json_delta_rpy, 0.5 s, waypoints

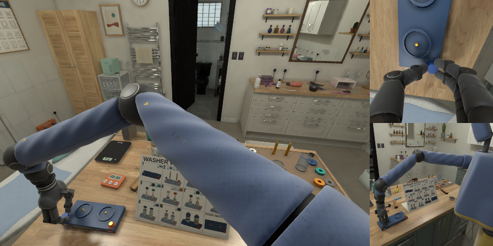R 692 376 64, 0 1 -100, -95 30 1, 14, tips 0 -19 176, 15 16 178, -15 18 178. Base. Camera 146 -23 782, 83 -22 -51, -25 -97 0

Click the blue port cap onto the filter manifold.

{"arm": {"position": {"x": 1.0, "y": 0.4, "z": -2.0}, "rotation": {"roll": 0.0, "pitch": -0.2, "yaw": 0.0}, "grip": 0.02, "thumb": {"thumb_x": 0.0, "thumb_y": -0.2, "thumb_z": 0.1}, "index": {"index_x": 0.0, "index_y": 0.0, "index_z": -0.3}, "middle": {"middle_x": 0.0, "middle_y": -0.5, "middle_z": -0.2}}, "base": {"forward": 0.2, "left": -0.3, "turn_left": 0.0}}
